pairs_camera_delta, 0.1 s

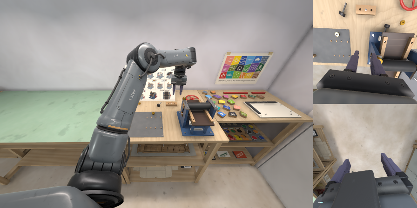R 298 503 -105, 0 80 60, 12 59 -80, 94. L 144 -79 747, 0 81 59, 99 7 -10, 36. Base. Head 83 36. Camera 602, 0 -80 -59

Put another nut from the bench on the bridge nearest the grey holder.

R: position x=+0 y=+0 z=+0 rotation rx=-0.1 ry=+0.0 rz=+0.0 | L: position x=-43 y=-5 z=+26 rotation rx=+0.0 ry=+6.1 rz=+4.9 | base forward=+0 left=+0 turn_left=+0.0 | head pan=-0.1 tilt=+0.0
